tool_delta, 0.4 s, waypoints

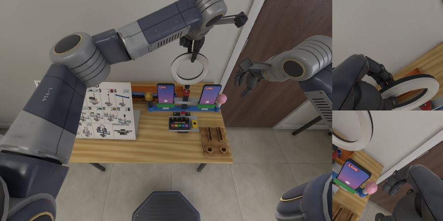R 270 395 370, 0 100 0, 1 0 100, 40, tips 15 19 124, 24 75 125, 6 74 125, -10 40 66, -22 39 59. L 100 345 492, -3 100 1, 1 1 -100, 16, tips 16 -30 125, 24 -61 126, 6 -62 125, -10 -43 56, -22 -42 51. Base. Head 0 55. Camera 803, 0 82 57, 100 0 0

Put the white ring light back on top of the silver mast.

R500500500500500500501t500500500i501500500m500500500r500500500l500501500 L502501508500499500485t504472489i497518493m499510496r500501500l501500500 B500500500
